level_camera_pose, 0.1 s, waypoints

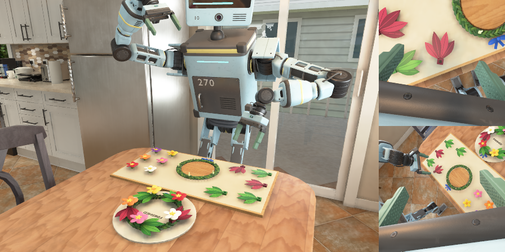R -94 -66 1160, 48 73 -49, -82 18 -54, 110. L 233 392 1044, -39 89 -24, -53 0 85, 110. Base. Camera 1264, 0 29 96, 100 1 0
R476484540548573451418518446110 L558598511461589476447500585110 B500500500

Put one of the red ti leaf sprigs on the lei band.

L560600513462589475446500584110
